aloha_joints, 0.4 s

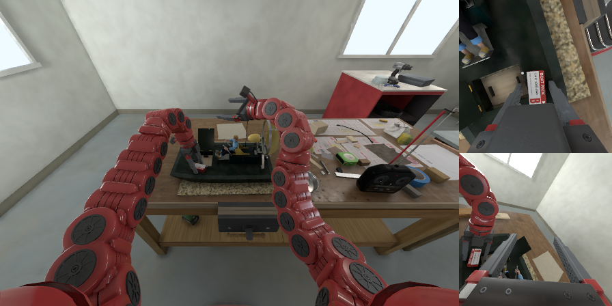R joints 33 23 -29 20 17 -30 129, 762 17 335, 66 69 -28, 74 -53 42, 79. L joints 30 34 -17 1 19 -35 -97, 695 155 60, -6 -20 -98, -97 26 0, 56. Torso joints 618. Camera 170 0 613, 75 0 -66, 0 -100 0
[0.524, 0.590, -0.294, 0.020, 0.328, -0.616, -1.698, 0.70, 0.580, 0.396, -0.498, 0.342, 0.296, -0.524, 2.247, 0.99, 0.618]

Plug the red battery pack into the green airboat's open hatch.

[0.525, 0.590, -0.293, 0.020, 0.329, -0.617, -1.699, 0.20, 0.580, 0.396, -0.498, 0.342, 0.296, -0.524, 2.247, 0.99, 0.618]
